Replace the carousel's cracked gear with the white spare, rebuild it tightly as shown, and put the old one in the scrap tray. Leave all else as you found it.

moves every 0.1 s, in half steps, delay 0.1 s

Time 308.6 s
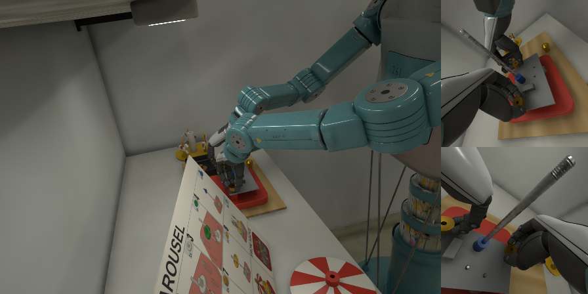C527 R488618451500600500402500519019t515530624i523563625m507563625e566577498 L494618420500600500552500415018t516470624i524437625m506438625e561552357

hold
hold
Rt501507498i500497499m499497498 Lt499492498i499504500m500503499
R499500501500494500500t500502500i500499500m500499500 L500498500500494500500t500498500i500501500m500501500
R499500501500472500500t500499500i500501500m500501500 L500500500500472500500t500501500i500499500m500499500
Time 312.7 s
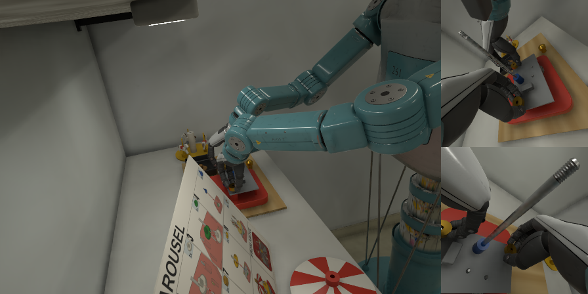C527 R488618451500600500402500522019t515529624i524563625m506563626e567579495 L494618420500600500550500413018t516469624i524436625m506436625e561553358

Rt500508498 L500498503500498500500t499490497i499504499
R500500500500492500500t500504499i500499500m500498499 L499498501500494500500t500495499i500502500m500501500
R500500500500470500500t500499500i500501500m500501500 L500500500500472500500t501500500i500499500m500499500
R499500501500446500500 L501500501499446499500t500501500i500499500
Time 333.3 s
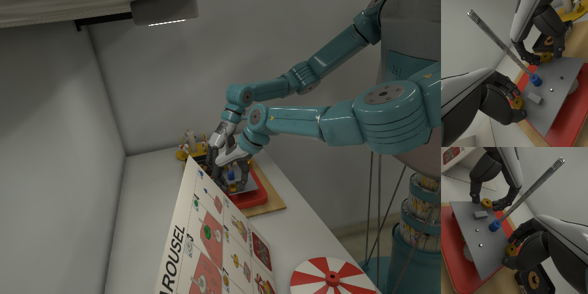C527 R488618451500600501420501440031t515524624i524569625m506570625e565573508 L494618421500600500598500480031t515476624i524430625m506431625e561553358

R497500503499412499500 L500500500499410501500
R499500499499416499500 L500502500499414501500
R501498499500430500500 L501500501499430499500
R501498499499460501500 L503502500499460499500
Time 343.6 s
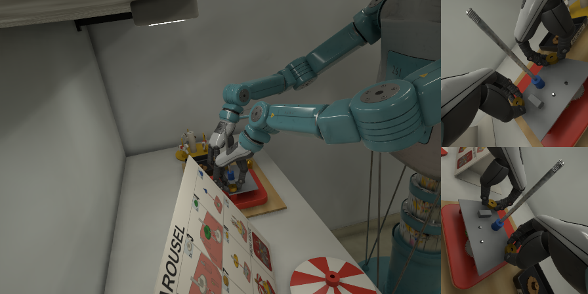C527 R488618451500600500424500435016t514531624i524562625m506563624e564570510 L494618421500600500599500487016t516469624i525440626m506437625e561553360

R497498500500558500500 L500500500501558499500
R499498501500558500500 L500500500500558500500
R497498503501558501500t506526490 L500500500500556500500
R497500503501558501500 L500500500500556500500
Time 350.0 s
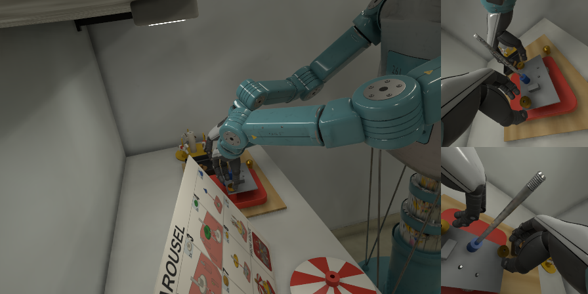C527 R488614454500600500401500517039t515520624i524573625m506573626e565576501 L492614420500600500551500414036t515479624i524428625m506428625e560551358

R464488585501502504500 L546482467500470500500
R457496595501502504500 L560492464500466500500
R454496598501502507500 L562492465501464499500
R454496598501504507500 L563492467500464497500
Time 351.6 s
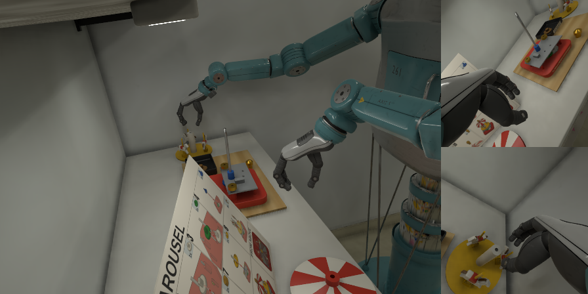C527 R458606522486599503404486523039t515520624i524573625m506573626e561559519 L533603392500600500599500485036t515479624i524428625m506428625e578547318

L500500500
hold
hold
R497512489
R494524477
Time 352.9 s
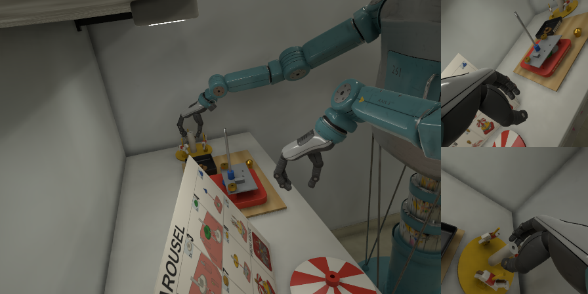C527 R457616518486599503404486523039t515520624i524573625m506573626e559561512 L533603392500600500599500485036t515479624i524428625m506428625e578547318

Rt500505500i500495500m500494499
Rt500511500i500489500m500488499
Rt500511500i500488500m500488500
Rt500510500i500488500m500489500
Rt500504500i500499500m501500500
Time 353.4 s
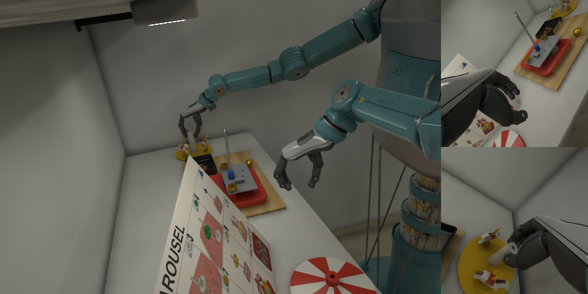C527 R457616518486599503404486523020t515528624i524564626m506563626e559561512 L533603392500600500599500485036t515479624i524428625m506428625e578547318

Rt501505498i499498498m500498498
Rt502513496i498495498m500495497
Rt502517494i498491497m499492496
Rt502516495
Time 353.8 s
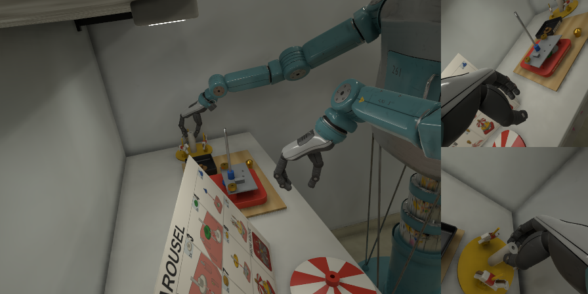C527 R457616518486599503404486523019t515529624i524563625m506563625e559561512 L533603392500600500599500485036t515479624i524428625m506428625e578547318

Rt502517495i499490497m500490496
R499490499m500491497
R499476499
R503456491500498500500t502514496i498492498m499493498
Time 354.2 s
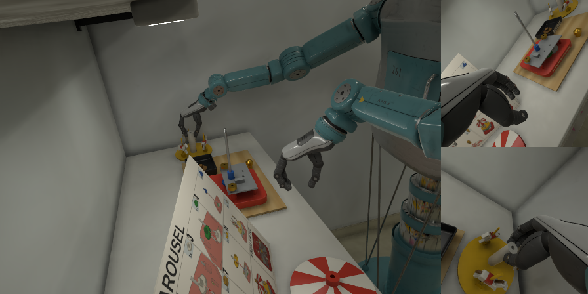C527 R457615518486599503404486523017t515530624i524563625m506562625e559561513 L533603392500600500599500485036t515479624i524428625m506428625e578547318

R511438474500494500500t501512497i499493498m500495498
R521426459500492500500m500494498
R526420442500490500500t501515496i499492497m500493497e516498532
R532418433500488500500t501517495i498491497
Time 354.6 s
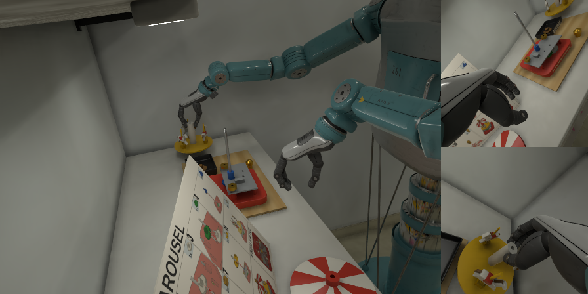C527 R460602512486599503403486519018t515529624i524562625m506561625e561561518 L533603393500600500599500485036t515479624i524428625m506428625e578547318

R532416430500488500500t501518494
R532416430499488499500m500492497
R532414430499486499500
R532416430499486499500
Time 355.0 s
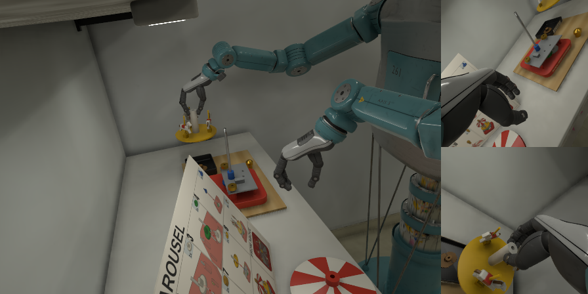C527 R466585497486599502402486510017t515530624i524562625m507561625e563560522 L533603392500600500599500485036t515479624i524428625m506428625e578547318

R529416430500486500500
R532418427500488500500
R534422425500488497500
R536430420500486497500
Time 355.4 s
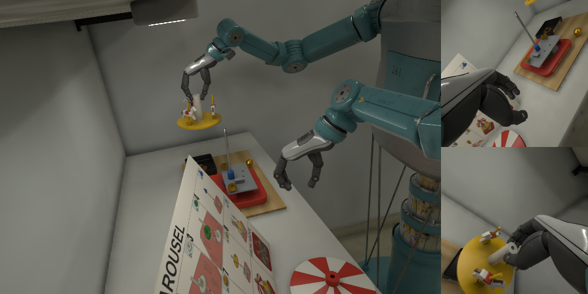C527 R472570484485599501401485502017t515530624i524562625m507561625e559556520 L533603392500600500599500485036t515479624i524428625m506428625e578547318

R537440413500486500500e478476471
R540456408500486500500e480482466
R544468403500486500500
R546480402499488499500
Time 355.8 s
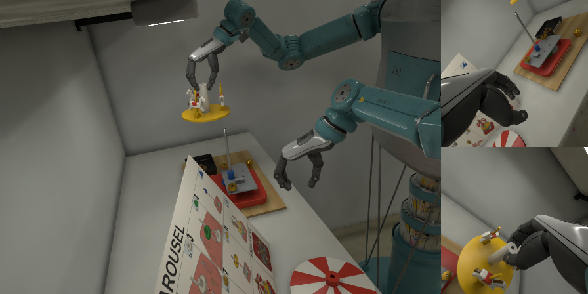C527 R480558466486599499401486492017t515530624i524562625m507561625e555551513 L533603393500600500599500485036t515479624i524428625m506428625e578547318

R545488399499488499500
R541494406500488500500
R537498416500488500500
R528506440
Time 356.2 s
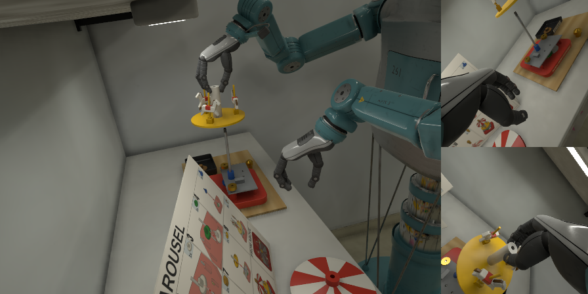C527 R490555443486599498403486482017t515530624i524562625m507561625e551551502 L533603392500600500599500485036t515479624i524428625m506428625e578547318

R515516470499496499500
R504516493
R500508500
hold
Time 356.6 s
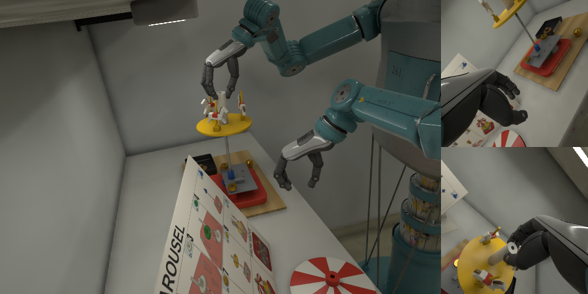C527 R493558437487599497403486480017t515530624i524562625m507561625e551553498 L533603393500600500599500485036t515479624i524428625m506428625e578547318

hold
hold
R500502500
R500506503
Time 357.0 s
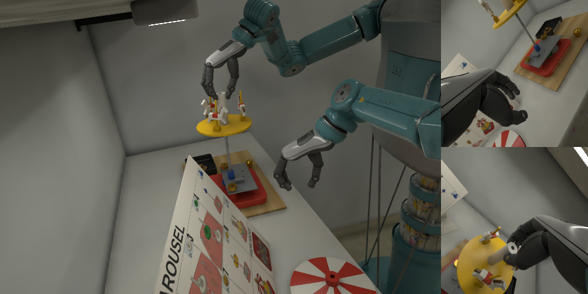C527 R493558437487599497403486480017t515530624i524562625m507561625e551553498 L533603392500600500599500485036t515479624i524428625m506428625e578547318

R500508503
R500508503
R501510501
R501510501
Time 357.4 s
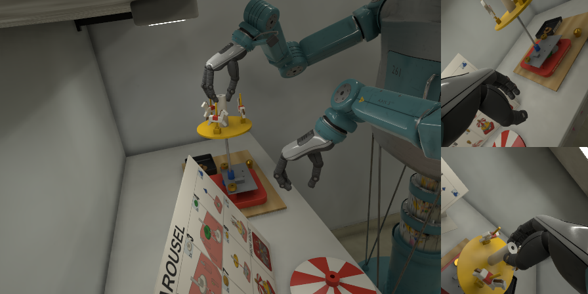C527 R493560437487599497403487480017t515530624i524562625m507561625e552554499 L533603392500600500599500485036t515479624i524428625m506428625e578547318

R500510500
R500510500
R500510500
R500510500
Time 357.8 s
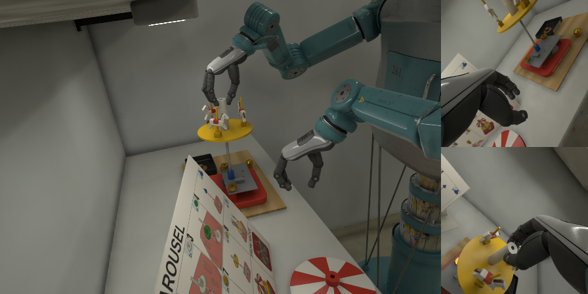C527 R493562437487599497403487480017t515530624i524562625m507561625e553556499 L533603392500600500599500485036t515479624i524428625m506428625e578547318

R500510500
R501508501
R501510501
R500498500
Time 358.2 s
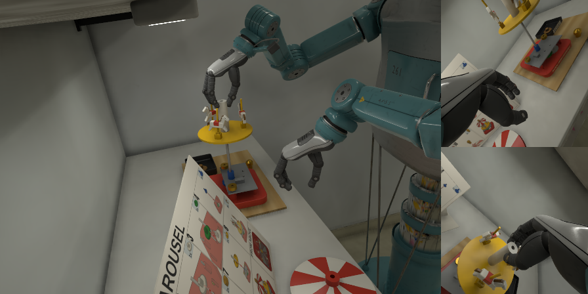C527 R493563437486599497403486480017t515530624i524563625m507561625e553557500 L533603392500600500599500485036t515479624i524428625m506428625e578547318

hold
hold
R500500500
hold
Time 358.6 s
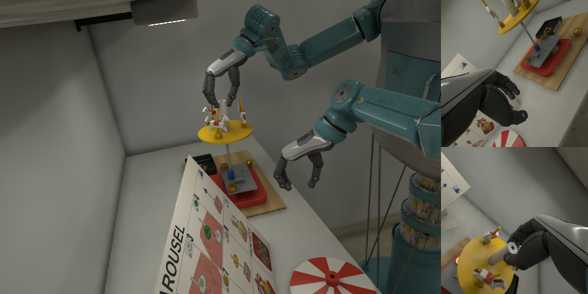C527 R493563437487599497403487480017t515530624i524563625m507561625e553556499 L533603392500600500599500485036t515479624i524428625m506428625e578547318

hold
R499500501
hold
hold
R500502497
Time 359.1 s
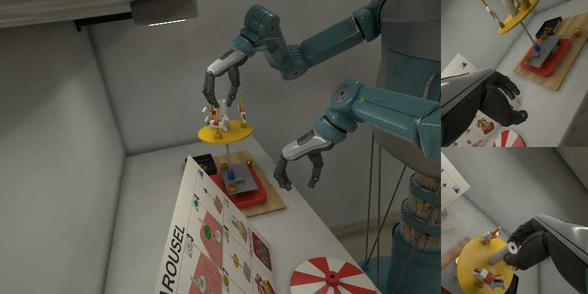C527 R493563438487599497403487480017t515530624i524563625m507561625e553556499 L533603392500600500599500485036t515479624i524428625m506428625e578547318

R501502499
R503502500
R501502504
hold
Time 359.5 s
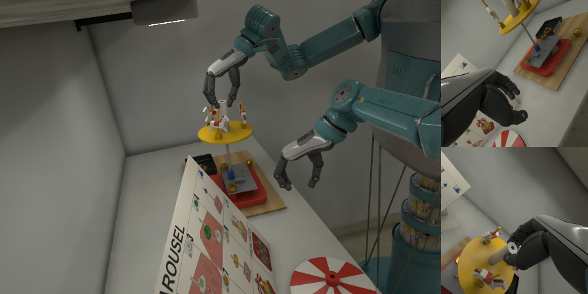C527 R494563437487599497403487480017t515530624i524563625m507561625e553557499 L533603392500600500599500485036t515479624i524428625m506428625e578547318

R499498501
R499500499
R500502497
R501504499
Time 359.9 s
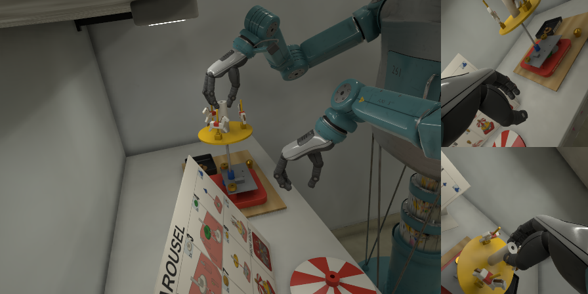C527 R493564438487599497403487480017t515530624i524563625m507561625e553557500 L533603392500600500599500485036t515479624i524428625m506428625e578547318

R500504500t501517495m499491496
R500504500
hold
hold
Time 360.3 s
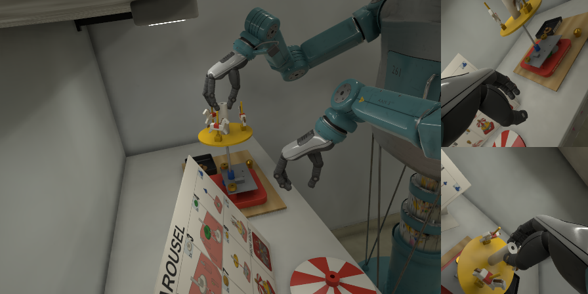C527 R493565437487599497403487480017t515530624i524562625m506561625e553557500 L533603392500600500599500485036t515479624i524428625m506428625e578547318

hold
R500514500
R500532500
R500554500
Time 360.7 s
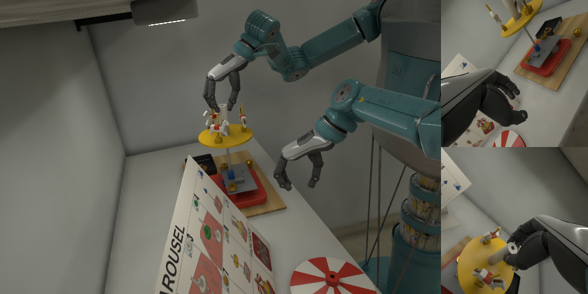C527 R493567437487599497403487480017t515530624i524562625m506561625e554558500 L533603392500600500599500485036t515479624i524428625m506428625e578547318

R500566500
R501574501
R501572501
R500568500
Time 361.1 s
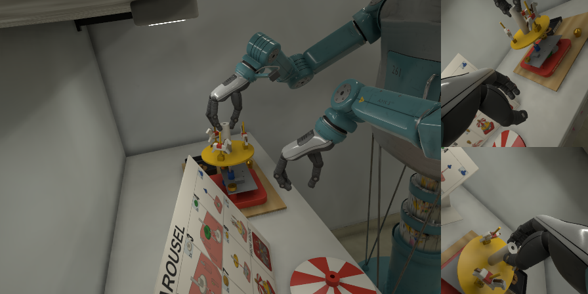C527 R493579437487599497403487480017t515530624i524562625m506561625e558565501 L533603392500600500599500485036t515479624i524428625m506428625e578547318

R501558501
R501542501
R500526500
R500518500
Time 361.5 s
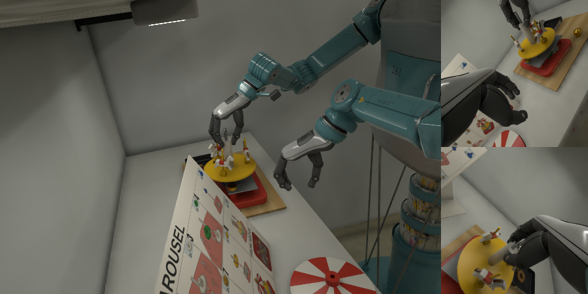C527 R493592438487599497403487480017t515530624i524563625m506561625e562571502 L533603392500600500599500485036t515479624i524428625m506428625e578547318

R503514500
hold
hold
hold
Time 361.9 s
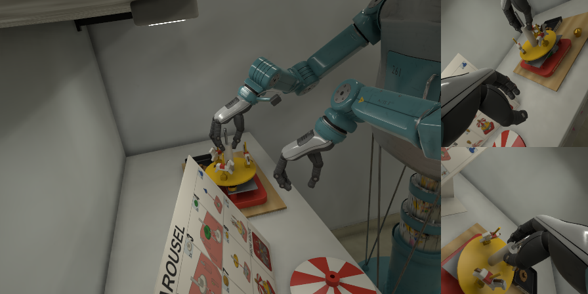C527 R493595437487599497403486480017t515530624i524563625m506561625e563572502 L533603392500600500599500485036t515479624i524428625m506428625e578547318

R500500500t500509498i500496499m500496498 L503504483500498500500i500499500m500499500
R501498501t500499500i500499500m500499500 L504510462500496500500
R499484507i500501500m500501500e493488510 L506518436500494500500
R499470516t500498500i499501500m500501500 L509524416500492500500
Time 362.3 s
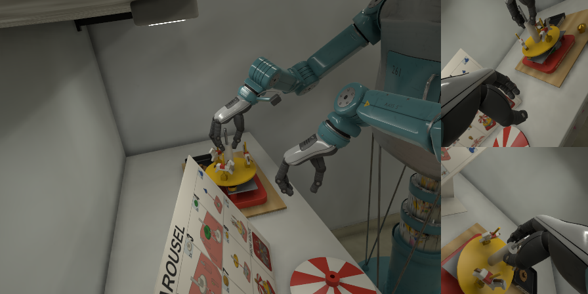C527 R493595438487599497403487480019t515529624i525563626m506562625e563572503 L533604389500600500599500486037t515479624i524427625m506427625e580547315

R499456527t500498500i499502500m500502500 L510528404500490500500
R503452540t500497500i500502500m500503500 L510530398500490500500
R515460562503498497500t500492500i500508500m500510500 L509530397500488500500e570480454
R528474583503496494500t500494500 L510528398500488500500e567480462
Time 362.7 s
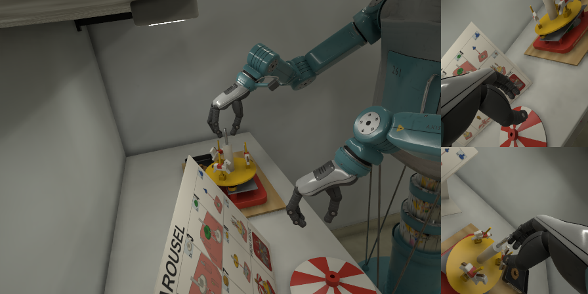C527 R494586445487599497403486480024t515526624i524566626m506565625e561568507 L535611366500600500600500494037t515479624i524427625m507427625e594545304

R534496594501496493500m500507500 L509526402500490500500e562478468
R536518591503496491500t500498500 L509526411500492500500
R532552573503496491500 L506520431500492500500
R525578552503494491500 L505514455
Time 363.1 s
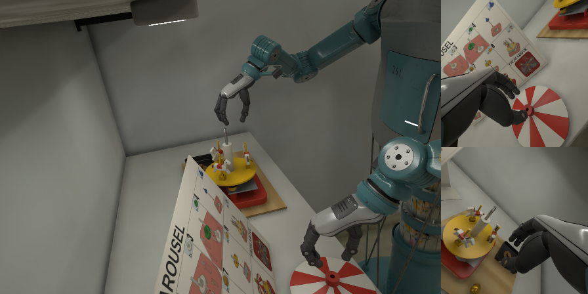C527 R501586463491600499403491476037t515521624i524573626m506573625e568567523 L537616347500600500600500501037t515479624i524427625m507427625e607541297

R520594539501496493500 L503506477
R517598534501496493500
R517596531501496493500
R516586527501496496500
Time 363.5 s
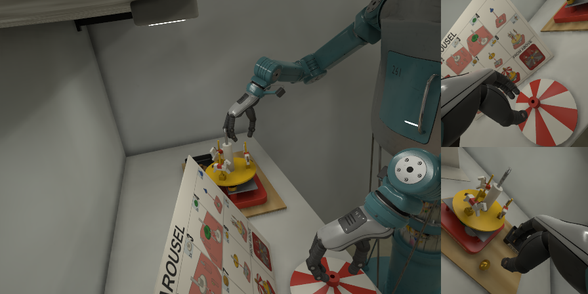C527 R506606472497600499404497473038t515520624i524573626m506573625e578571531 L538617342500600500600500502037t515479624i524427625m507427625e611540296

R512566520501498496500
R507544513
R503522506
hold
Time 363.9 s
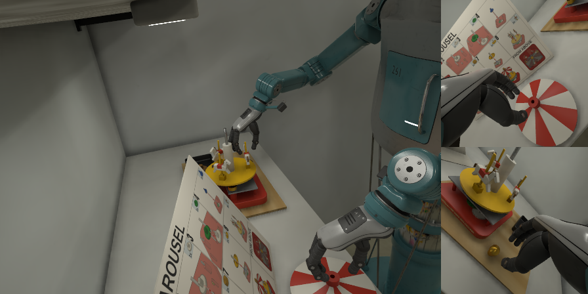C527 R508619476500600500404500472038t515520624i524573626m506573625e584574533 L538617342500600500600500502037t515479624i524427625m507427625e611540296

hold
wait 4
R500498497
hold
hold
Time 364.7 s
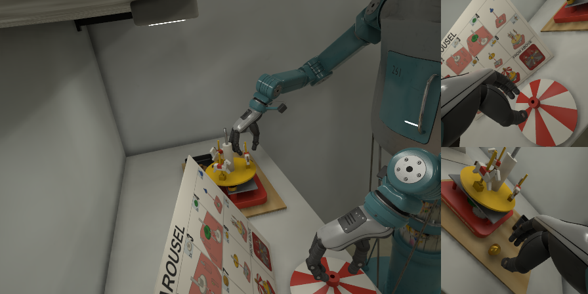C527 R508619475500600500404500472038t515520624i524573626m506573625e584575533 L538617343500600500600500502037t515479624i524427625m507427625e611540296

hold
L497512511500498500500
L497524523
L497534525
L499536518
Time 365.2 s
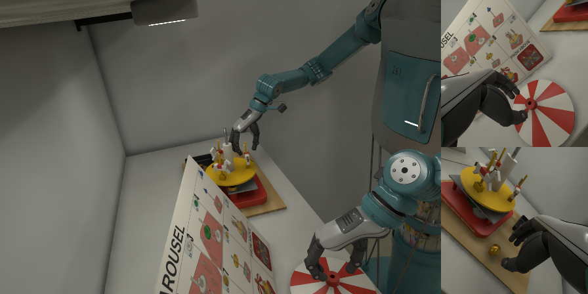C527 R508619475500600500404500472038t515520624i524573626m506573625e584575533 L537620345500600500600500503037t515479624i524427625m507427625e609542297

L500534511
L500528503
L500516500
hold
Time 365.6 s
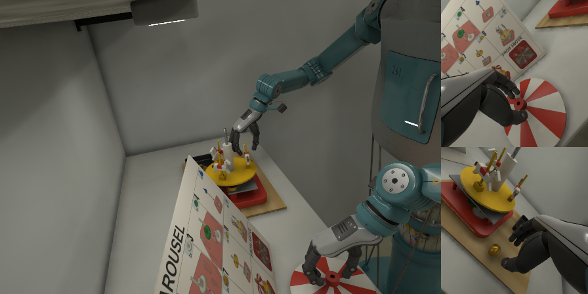C527 R508619475500600500404500472038t515520624i524573626m506573625e584575533 L537627347500600500600500503037t515479624i524427625m507427625e606546299

L500500500
hold
Lt500499500i500502500m500502500
Lt500493500i500507500m500508500
Lt500490500i500511500m500511500
Lt500490500i500511500m500512500
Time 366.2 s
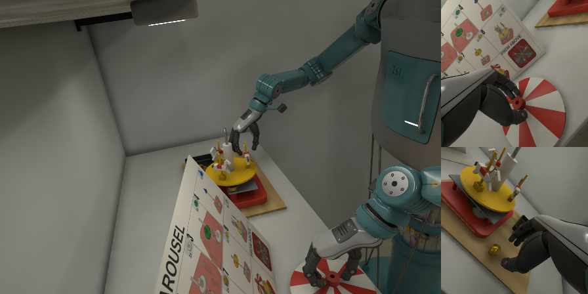C527 R508619475500600500404500472038t515520624i524573626m506573625e584575533 L537627347500600500600500503033t515477624i524429625m507429625e606547299

Lt500491500i500510500m500510500
Lt500501500i500499500m500500499
Lt501494498i499501499m500501498
Lt501487496i499503498m499504497
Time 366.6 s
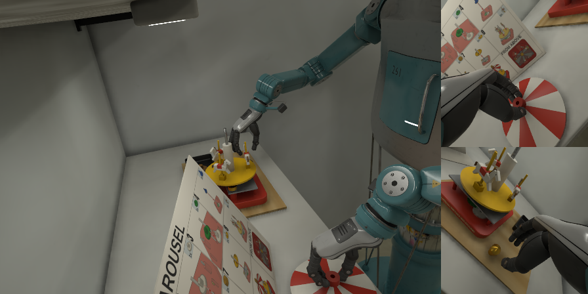C527 R508619475500600500404500472038t515520624i524573626m506573625e584575533 L537627347500600500600500503019t515472625i524438626m507438626e606546299

Lt501486496i499506498m499506498
Lt501486496i499508498m499508497
L500496500
L500484500i499508498
